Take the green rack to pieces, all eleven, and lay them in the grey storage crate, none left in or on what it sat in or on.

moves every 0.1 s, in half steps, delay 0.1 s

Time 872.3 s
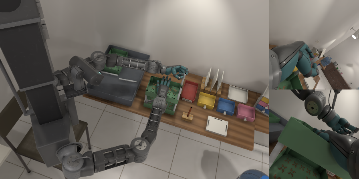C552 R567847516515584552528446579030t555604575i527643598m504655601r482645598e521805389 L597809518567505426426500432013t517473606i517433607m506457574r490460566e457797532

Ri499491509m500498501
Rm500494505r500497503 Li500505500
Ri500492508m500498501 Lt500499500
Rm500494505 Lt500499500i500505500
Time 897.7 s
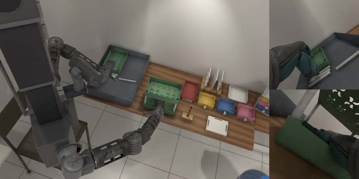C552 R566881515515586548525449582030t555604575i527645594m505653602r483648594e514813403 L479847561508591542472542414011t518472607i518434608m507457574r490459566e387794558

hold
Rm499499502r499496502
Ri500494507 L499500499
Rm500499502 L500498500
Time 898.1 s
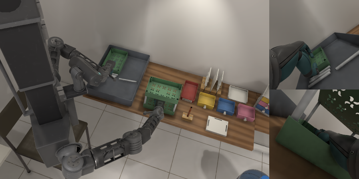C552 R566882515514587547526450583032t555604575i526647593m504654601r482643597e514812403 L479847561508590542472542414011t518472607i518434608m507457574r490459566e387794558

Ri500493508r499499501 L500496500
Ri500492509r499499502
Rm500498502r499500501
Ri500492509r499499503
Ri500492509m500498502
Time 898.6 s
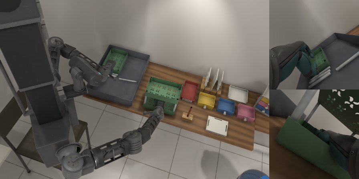C552 R566882515514587548526450583031t555604575i526645594m504654601r482644597e514812403 L480846562508590542472542414011t518472607i518434608m507457574r490459566e388794558

Ri500491510m500498503r500497504 L499500496500502500500t499510500i499489500
Rr500497504 L500502494500506500500t497516508i497480512
Rm500498503 L503502489497514500500t498522516i498470518
Ri500491509m500499501r500497504 L504504482497524500500t498530515i499470512
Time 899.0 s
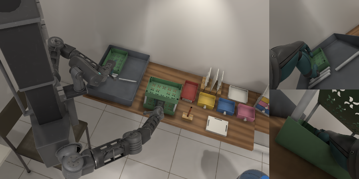C552 R566881515514586548526450583031t555604575i527644596m504655601r482644597e514812403 L480846561509590542470542414024t517480609i516424611m507457574r490459566e387794558

Ri500491509m500498502r500498503 L507504476499530501500t502525508
L509506475499534501500t500514501
Ri500491509m500498502r500498503 L510506476499536501500t499506499i500498500
Rm500498502 L510506476497538500500t499502499
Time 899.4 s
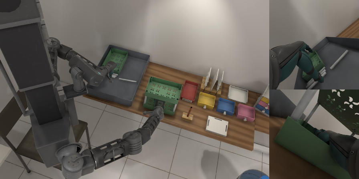C552 R566881516514586548526449582030t555604575i527643597m504654602r482645597e514812403 L483847557516591538453541422069t516510624i515395623m507457574r490459566e381796557

Rr500498503 L512506475497538500500
Ri500492509r500496504 L510506473499536499500
Rr500495505 L512506475499536499500
L510506476499536501500
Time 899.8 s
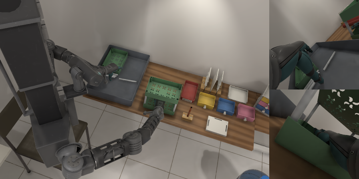C552 R566881516514586549526449582029t555604575i527643597m505652603r482646596e514812403 L486848551526592531433540437071t515512623i515394624m507457574r490459566e373797555

Rm499500500r500497503 L510506476497536503500
L512506475497536500500
L513506476497536500500
L513506476497536500500
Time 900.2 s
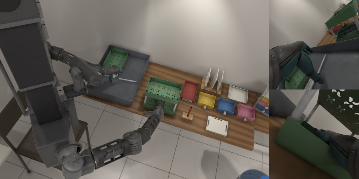C552 R566881516514586549526449582030t555604575i527644596m504653603r482644598e514812403 L490849546533592521418539457072t515512623i515394624m507457574r490459566e367798553

L510506476497536500500
L510506476499536501500
Ri500490510m500500499 L512506475499536501500
L513506476497538500500
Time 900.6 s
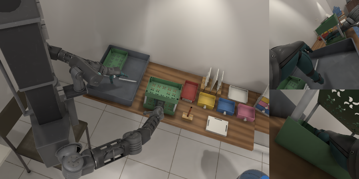C552 R566881516514586549526449582030t555604575i527644596m504653602r482645597e514812403 L493850540537593510409538484072t515512623i515394624m507457574r490459566e366798553

Ri499490510r500498503 L513506476496538501500
Rm500501500 L513506476499536501500
Ri499490510 L514506475499536501500
L512506475499534501500
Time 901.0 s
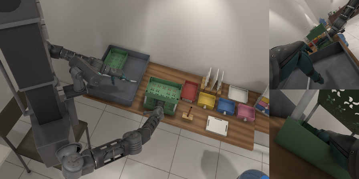C552 R566881516514586548526449582030t555604575i527643597m504653602r482646597e514812403 L496851535537593499407537506072t515512623i515394624m507457574r490459566e368797554

Rr500497503 L509504480497528500500
L506504486497520500500
Rm501500500r500497503 L501504490500512500500
Rr500497503 L499502493
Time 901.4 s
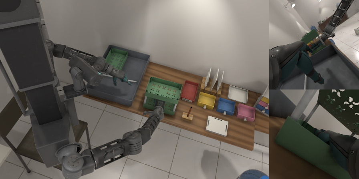C552 R566881516514586549526449582030t555604575i527643597m504654602r482645597e514812403 L499851531536593490410538524072t515512623i515394624m507457574r490459566e373797555

hold
Ri500491510r500498503
Rr500498503
hold
Ri499491510m500499501r500497503
hold
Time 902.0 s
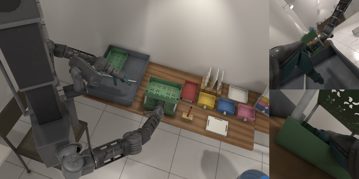C552 R566881516514586549526449582031t555604575i527644596m505654601r482645597e514812403 L499851531536593490411538526072t515512623i515394624m507457574r490459566e373797555

Ri499491509r500497503
Ri499491510
hold
Ri499490510
Ri499491510
Ri500490510m499500500 Lt500499501
Ri499489511 Lt507495502i501497499m499500501
Ri499489511 Lt536473501i503487494m499499517r500501508
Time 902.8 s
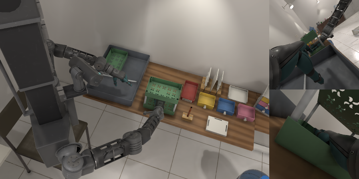C552 R566881516514586549526449582030t555604575i527644596m504654602r482645597e514812403 L499851531536593490411538526071t516512623i515394624m507457574r490459566e373797555

Lt557444487i507472484m497467547r498491534
Lt550419467i510468477m498413541r495448553
Lt511413453i508477481m499395508r493407530
Rm501500500 Lt483436462m501423480r494407496
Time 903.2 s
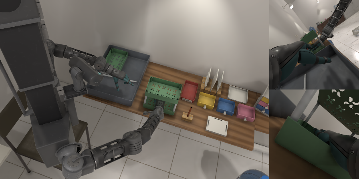C552 R566881516514586549526449582030t555604575i527643597m504654602r482645597e514812403 L499851531536593490411537526048t574460612i522370611m503424623r488449604e373797555

Lt477466480i502495494m501469479
Ri500490510
Lt494497499i501496495m500498497r500495494
Rr500498503 L501508496
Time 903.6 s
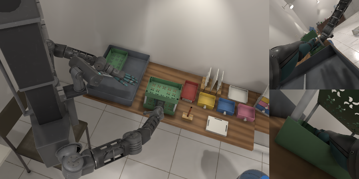C552 R566881516514586549526449582030t555604575i527643597m505654602r482645597e514812403 L499851531536593490411538526027t558397575i526362603m504348603r482357600e373797555

L510516493m500499499
L527528490i500496496
L545542486
L560546481499500499500i500496495
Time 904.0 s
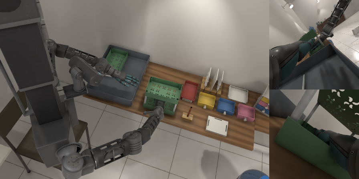C552 R566881516514586549526449582030t555604575i527643597m505654602r482646596e514812403 L502855530536593490411537526028t555396574i526360602m504346602r482355597e377797556

L567544476
L572536477499500496500i500500499
L577526475500500494500
Ri499491509 L577518475499500493500i500500499
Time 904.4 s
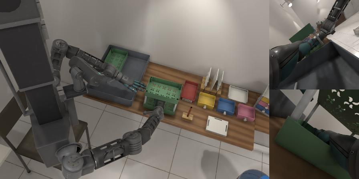C552 R566881516514586549526449582030t555604575i527643597m505654602r482646597e514812403 L517864526537592489412539526028t555396574i526359601m504347602r482355597e395800559

L572516477499500493500i501496495
L568514478499500493500
L564510479499500493500
Rr499496504 L554508483499500493500
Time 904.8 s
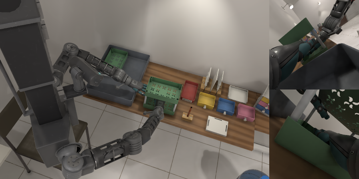C552 R566881516514586549526449582030t555604575i527643597m505654602r482646597e514812403 L534867520541590488414543525028t555396574i526360601m504347602r482355597e411806557

L538506488i500497496
L521504493500500497500
hold
L497504497
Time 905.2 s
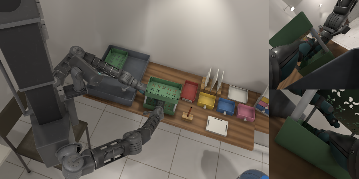C552 R566881516514586549526449582030t555604575i527643597m505654602r482645597e514812403 L544868518545589487415547525028t555396574i526359601m504347602r482355597e419809555

Ri499492509
Rr500498503
R492532491 L496498499
R492540491494500500500 L497496500
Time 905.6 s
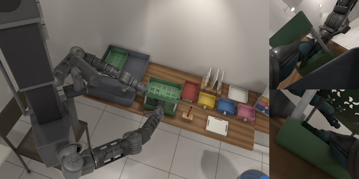C552 R566881516514586548526449582030t555604575i527644596m505654602r482645597e514812403 L544868518545588487415547525028t555396574i526359601m504347602r482355597e419810554

R490546490r500498502 L497492500
R490554490494502500500m499499501 L497488497
R489556489 L496488499
R489556489r500496504 L496488499
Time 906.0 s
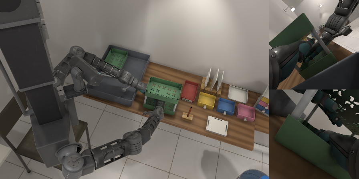C552 R567882515516586548526450582031t555604575i527646594m505654601r482646596e514813403 L544866518545589487415547525028t555396574i526359601m504347602r482355597e419808555

Rr500495505 L496486499499500499500
Ri499488514
Ri499487514m500498503r500495505
Rr500496505
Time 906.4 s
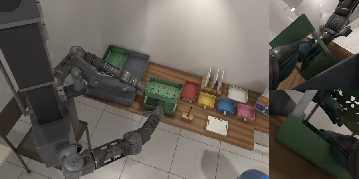C552 R567882515516587547525450583032t555604575i527648592m504655600r483645596e514813403 L544866518545588486415547525028t555396574i526359600m504347602r482355597e419808555

Ri499485516m500497503
R487556490i499485515m500496504 L497486500
R486556489499500501500i499484516m500497503r500495506e489542500 L500484500
R485556490i499483516m500498503e487544496 L503482497
R483558489m500498503 L504478496
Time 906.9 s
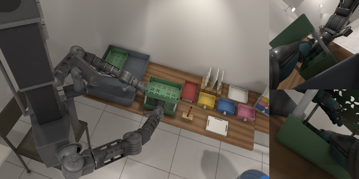C552 R567882515516586548525450583031t555604575i526645595m504653602r482646596e514813403 L544866518545588486415547525028t555396574i526359600m504347602r482355597e419808555

R483558489500500500500i500483516 L504476493
Rr501494507 L504474493
R483560489497500500500i501483516 L503474492
Rm501496504 L501470493
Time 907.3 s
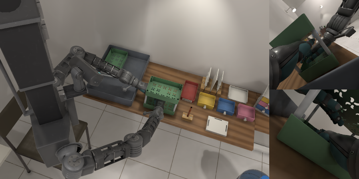C552 R566882515516586548526449582031t555604575i525644595m503655600r482646596e514815401 L546865518546587486416549524028t555396574i526359600m504347602r482355597e420808554

Rr501493507 L501470493
Ri502483517m502496505 L501470493
Rr502493507 L501472493
Ri502482518r502493507 L499474493
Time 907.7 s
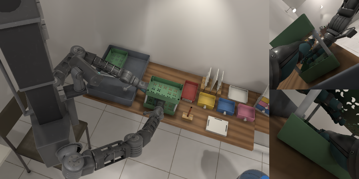C552 R567881515516586548526449582032t555604575i526646594m504655600r482645597e515814401 L546864518546587486416549524028t555396574i526359600m504347602r482355597e420808554

Ri502480519m501496505r502493508
Rr501494507
Ri502480519
Ri502479519 L497482494
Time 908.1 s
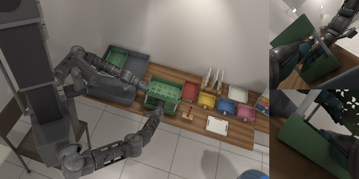C552 R567881515516586549526449582032t555604575i526645594m504655600r482645597e515815401 L546863518547587486416549524028t555396574i526359600m504347602r482355597e420808554

Ri502479519 L496490496
Ri502478520 L494502497
Rm501496504 L494514497501502504500
Rm501496504 L509520492501502504500
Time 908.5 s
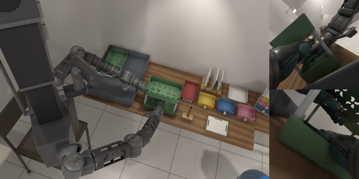C552 R566882515517586549526448582031t555604575i527644596m504655601r482645597e514816401 L546865518547587486417550525028t555396574i526359600m504347602r482355597e420809554

R485558487496500504500m501495504r501494507 L530528485500502503500
R483558486494500508500i501479518m501496504 L548528475499502499500
R485556487494498508500m500496503r501494506 L560520472497500494500
R485556487494498508500i500479518m500496504 L560514472496500493500
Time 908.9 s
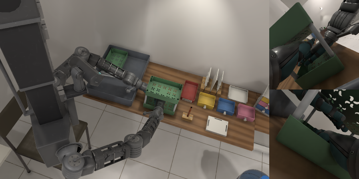C552 R567882515516585550527448581028t555604575i528643597m506651604r483645597e514816401 L554868516549586485418551526028t555396574i526359600m504347602r482355597e429808551

R485556487494498508500m499496503r500494506e483522514 L553506474497500489500
R485556487494498508500m499498502 L544496479496500484500
Ri499481516r499495505 L528500480494498486500
Ri498482516m499499501 L520492486496498487500
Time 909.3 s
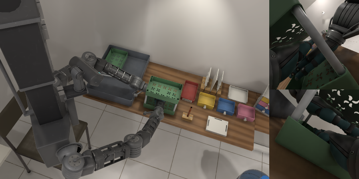C552 R566882516514585550528448581027t555604575i529642598m506649605r484644598e514816401 L568867510557580482424560524029t555396574i526359600m504347602r482355597e440814544

Rm498500501r498495505 L509492492497500489500
Ri498482515 L506488494497500489500
Ri498482516m498500501r498495506 L501492496
Rm499500501 L500490494
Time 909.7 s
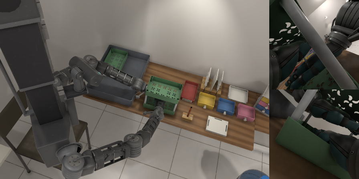C552 R566882516514585550528448581028t555604575i528643598m505651604r483644598e514816401 L572865509563575481428566522028t555396574i526359600m504347603r482355597e441817543

Ri498483515m499500500r499495506 L501486496
Rm499500500 L503484494m500498498
Rr499494506 L504480496500502497500
Rr499494506 L504478496m500498497
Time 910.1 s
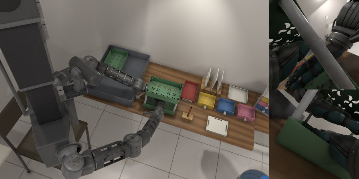C552 R566882516513585550528448581029t555604575i527643597m504653602r482646596e514816401 L572865509563575480428566521027t555396574i526359600m504350606r482356599e441817542

Rr499494507 L506476494500500497500m500497496r500497497
Ri499483515 L507472493r500496496
Rm500499501 L509468494r500497496
Ri499483515r500492508 L509464494m500492491r500499498
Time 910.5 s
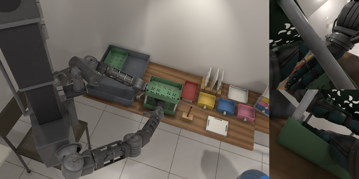C552 R566882516513586550528448581030t555604575i527643597m504654602r482647595e514816401 L573864508564574480429567521025t555396574i526359600m505354610r482355598e442817542

L509462494m500491489r501502501
Rm501499501 Lm500489487r500500499
Rr500493508 L506462494m499488485r500501500
Rm501499502r500493508 Lm499486484r499496495
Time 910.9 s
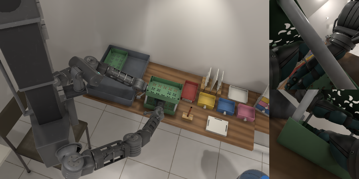C552 R566882515512586550528449581030t555604575i526643596m504654601r482646596e514815402 L573864508564574480429567521023t555396574i526359600m505357612r483359602e442817542

Rr500492509 Li500500499m499484482
Rm500498503 Lm499483481
Rm500499502 Li500500499m499483480
Rr500491510 L506460494i501496495m500484479
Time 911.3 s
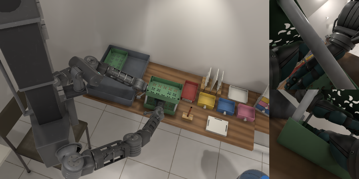C552 R566882515512586550528449581031t555604575i526643597m504656600r482646596e514815402 L573864508564574480429567521024t555396575i526361602m504354610r483358602e442817542

L507454496m500484479
R486554489m500496504 L507452496m500484478
L509450494m500484478
Rm500495505 Li500497496m500485478
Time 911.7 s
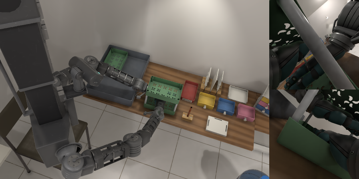C552 R566882515513586550528448581031t555604575i526643597m504656599r482646596e514816402 L573864508563575480428566521026t555396574i527360601m504350607r483358601e442817542

Ri500484515m500494506 Lm501485477
Rm500495505r501491509 L509450497m501485477
Ri500485514m500495505
Rm500496504 Lm502483475
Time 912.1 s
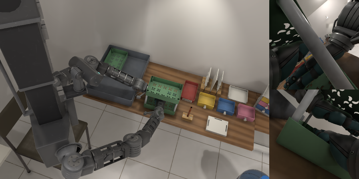C552 R566881515513585551528448581030t555604575i527642598m504655600r482644598e514816401 L573865508562575479427566520026t555396574i526360601m503351607r483358601e443816542

Ri499486513m500494505 L509446497
Rm500496503r500493507 L509444497m502483475
Rm500495503 L510442496m502484475
Rm500497501r500494506
Ri500486513m500498500
Ri500486513m500498500 L510442499m501483474
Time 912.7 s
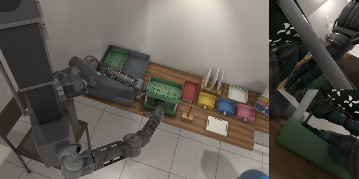C552 R566882515513585550528448581029t555604575i526644597m504652603r482645597e514816401 L573864508563575479428566520027t555396574i526360601m505350606r483358601e443816542

Rm500499502
Ri500485515
Ri500484515m500502500 L510438499
Rm500500501r501491510 L510436499m501486476
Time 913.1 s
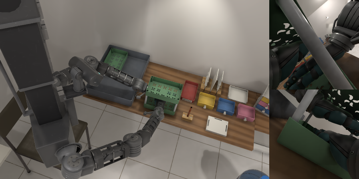C552 R566882515513586550528449581030t555604575i527645595m504652602r482646596e514815402 L573864508563575479428566520028t555396574i526359601m505347603r483358601e442816542

Lm501486477
Ri500484515m500499501r501490510 Lm501486477r500501500
Rm500499502r501490511 Lr500497496
Ri500484515r501490511
Lm501486477
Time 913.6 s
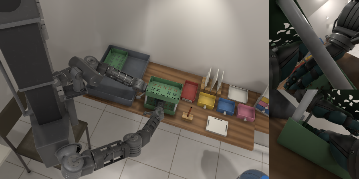C552 R566882515513586550528449581030t555604575i527644596m504654601r483646596e514815401 L573864508563575479428567520028t555396574i526359601m505348603r483360603e442817542

Rm500499502r500489511 L510436499
L510434499m500486477
Rr500489512
Rm500497504 L510434499
Lm501484476
Rm500496504r501488512
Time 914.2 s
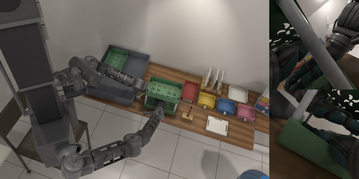C552 R566881515513586550528449581031t555604575i527643597m504656599r482646596e514815401 L573864508563574479428567520026t555396574i526359601m504350606r483358601e442816542

L510434499m502484475
L511432500m502484475
Rm500497503r500489511 L511430500
Rr500489511
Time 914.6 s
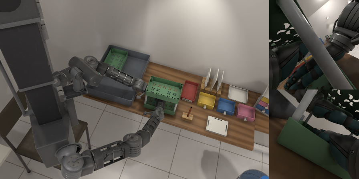C552 R566881515513586550528449581029t555604575i527643597m504653602r483645597e514815401 L573864507563574479428567520027t555396574i526359601m504350605r483358601e442816542

Lm501484474
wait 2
Rr500488511 L510428499
Ri499485514 L510426499504502496500m501482473
Lm501482472
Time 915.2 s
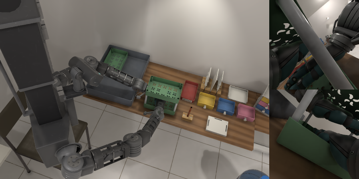C552 R566881515513586549528449581029t555604575i527643597m504652603r483645597e514815401 L573863508564574479429567520026t555396574i526359601m504350606r483358601e442817542

hold
Rm500498503 Lm502487478
Lm502483472
Ri500485514m500498502 Lm502483473r500501500
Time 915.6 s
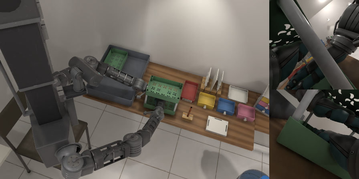C552 R566881515513586549528449581029t555604575i527643597m504653602r482644598e514814401 L574861507566572478431569519027t555396574i526359600m504350606r483358601e442817542

L503460506506500506500m500486477r500497496
Rr500490510 L487516501506500509500m499504506
Ri499486513 L487514498m498509514
Rm499498502r499491510 Lm499510514
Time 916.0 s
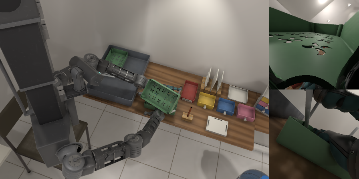C552 R567882515513585551528448581029t555604575i527643597m505652603r483643598e514816401 L576852508567571479432570521033t555396575i526359600m506336587r483359602e442813543

hold
Ri499486513 L492506497
Ri499487513 L492506497499500501500m500501500
hold
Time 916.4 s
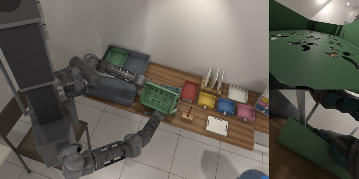C552 R567882515513585551527448581028t555604575i527643597m505652603r483645597e514816401 L576853508566572480431569522027t555396575i526359600m505349605r483358601e442813543

Ri498487513m499499502 L492510500m500501500
Rr500490511 L490516501500498503500m500495494
Rm499500501 L486524503501498504500
Ri499487513m499500500r499491510 L484528504501498504500
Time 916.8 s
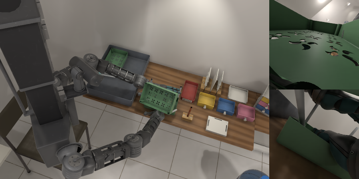C552 R567882515513585551527448581030t555604575i527644597m504653603r482646597e514816401 L576854508566572480431569521026t555396575i526359600m505352609r483358601e442814543

Rm499500500r500488512 L486530506501498504500
Ri499488512r500489511 L484532507501498507500m500501500
Ri499488512r500488511 L479528507503500509500
Ri499488512r500490510 L470524507501500510500
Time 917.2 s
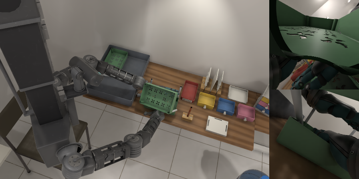C552 R567882515513585551527447581030t555604575i527644597m504654602r482645597e514816401 L574860510564575481428566521027t555396575i526359600m505350606r483358601e441816543

Rr500489510 L462520507503500511500m500494493
Ri499488512m500499500 L455518508504500513500
Rr500490510 L455516508503500514500m500494493
Rm500499501r500490510 L455514508503500514500
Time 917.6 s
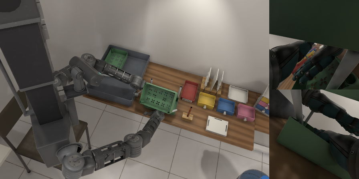C552 R567882515513585551527448581030t555604575i527644596m504653602r482644598e514816401 L566864513557581484423559523027t555396575i526359600m505349606r483358601e435815547

Ri499487512 L450510510503500511500m500501500
Rr500490510 L448506509503500509500
Ri499486513 L443506511503500509500
Rm501499501 L442504509501500510500m500495493r500501500
